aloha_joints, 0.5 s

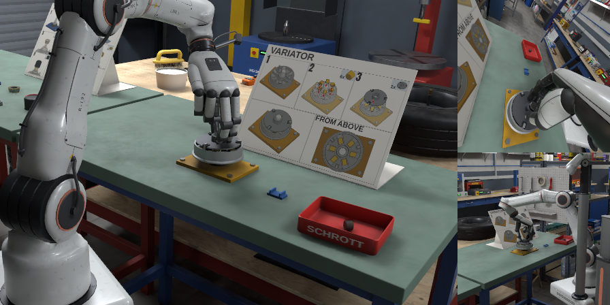R joints -32 18 85 -72 127 88, 534 164 950, 1 1 -100, -17 -98 -1, 28, tips 22 42 177, 34 90 178, 8 93 178, -14 61 80, -31 60 72. Torso joints 354. Base. Camera -172 -873 1376, 54 76 -36, 83 -56 6
[-0.558, 0.322, 1.476, -1.256, 2.213, 1.529, 0.21, 0.022, 0.042, 0.177, 0.034, 0.090, 0.178, 0.008, 0.093, 0.178, -0.014, 0.061, 0.080, -0.031, 0.060, 0.072, 0.354, 0.000, 0.000, 0.000]

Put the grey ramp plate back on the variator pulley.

[-0.559, 0.314, 1.441, -1.303, 2.280, 1.465, 0.41, 0.022, 0.026, 0.177, 0.033, 0.107, 0.178, 0.008, 0.108, 0.178, -0.014, 0.059, 0.084, -0.031, 0.058, 0.076, 0.354, 0.000, 0.000, 0.000]
